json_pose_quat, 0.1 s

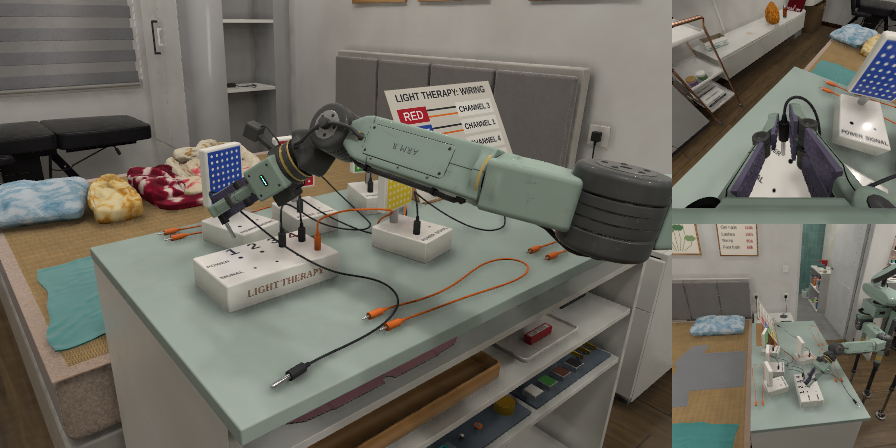R 813 549 986, 71 44 -55, 54 -84 2, 12. Base. Camera 51 897 1272, 74 -57 -36, -61 -80 1
{"arm": {"position": [0.813, 0.549, 0.986], "rotation": [0.127, -0.843, -0.252, -0.457], "gripper": 0.012}, "base": [0.000, 0.000, 0.000]}

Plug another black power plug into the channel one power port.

{"arm": {"position": [0.819, 0.537, 0.979], "rotation": [0.133, -0.836, -0.260, -0.464], "gripper": 0.000}}
